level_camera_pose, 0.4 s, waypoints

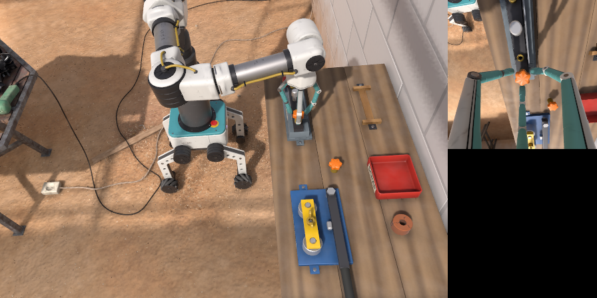R 135 924 810, 0 100 0, 80 0 -60, 43, tips 0 -28 199, 24 14 200, -24 14 199. Base. Camera 1865, -9 80 60, 99 11 0
R534731453500600500580500440043t500500500i500500500m500500500 B500500500

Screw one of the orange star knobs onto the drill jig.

R534731453500600500600500492031t500507500i493496500m505498500 B500501500
